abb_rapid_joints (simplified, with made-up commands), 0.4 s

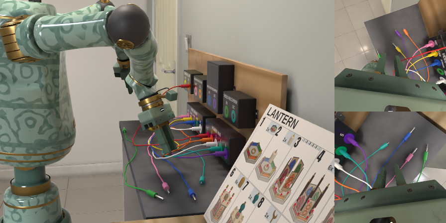R joints 107 41 -129 126 -149 89 -75, 422 -242 91, 33 -26 -91, -62 -78 -1, 23. L joints 121 46 -127 136 -138 103 -67, 372 269 171, 22 36 -91, 84 -54 -1, 23. Torso joints 375. Base. Camera 230 -1344 442, 16 96 -21, 99 -17 0
T_ROB_R: MoveAbsJ [107.4,41.5,-128.7,126.0,-149.3,89.5,-74.8], v10, fine, tool0;
T_ROB_R: g_MoveTo 23.5;
T_ROB_L: MoveAbsJ [121.4,46.3,-127.3,136.4,-137.5,103.5,-67.3], v10, fine, tool0;
T_ROB_L: g_MoveTo 23.4;
Set_torso [374.8];
Set_base [0.0,0.0,0.0];

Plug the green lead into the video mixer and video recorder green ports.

T_ROB_R: MoveAbsJ [107.4,56.3,-136.0,131.7,-156.3,92.3,-67.6], v300, fine, tool0;
T_ROB_L: MoveAbsJ [104.8,42.7,-127.9,131.1,-143.5,105.2,-42.7], v300, fine, tool0;
Set_base [0.2,0.0,0.0];
